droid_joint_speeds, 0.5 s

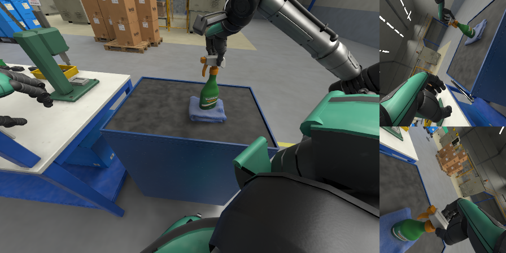R joints 111 94 -77 128 61 -92 34, 409 -441 226, 6 -37 -93, 96 -23 15, 18, tips 15 30 124, 21 63 126, 3 63 125, -13 64 121, -28 60 109. L joints 134 60 -117 126 86 -29 0, 477 67 192, 50 -12 -86, -31 90 -31, 41, tips 15 -19 124, 21 -74 125, 4 -75 125, -13 -75 122, -28 -77 109. Torso joints 289. Camera 98 -53 385, 51 -47 -72, -63 -77 5

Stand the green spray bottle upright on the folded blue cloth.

[-0.01, 0.01, -0.01, 0.01, -0.01, 0.01, 0.01, 0.76, 0.001, -0.070, 0.028, 0.002, 0.046, 0.016, -0.001, 0.025, 0.010, -0.002, 0.013, 0.003, 0.000, 0.005, 0.000, 0.00, 0.00, 0.00, 0.00, 0.00, 0.00, 0.00, 0.57, 0.000, 0.000, 0.000, 0.000, 0.000, 0.000, 0.000, 0.000, 0.000, 0.000, 0.000, 0.000, 0.000, 0.000, 0.000, 0.000]
